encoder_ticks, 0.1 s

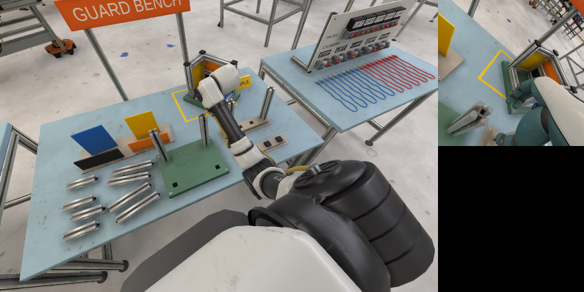R joints 22 16 106 9 -90 10, 525 -330 258, 1 -3 -100, 99 -15 2, 49, tips 14 15 124, 23 79 126, 6 78 126, -10 40 66, -21 39 60. Torso joints 455. Base. Head -35 55. Camera 51 -44 766, 47 -33 -82, -57 -82 0
2300,2233,3250,2148,1023,2164,49,14,15,124,23,79,126,6,78,126,-10,40,66,-21,39,60,455,0,0,2048,1651,2673

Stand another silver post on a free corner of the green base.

2278,2360,3234,2268,1069,2195,49,14,15,124,23,79,126,6,78,126,-10,40,66,-22,39,59,455,0,0,2048,1651,2673
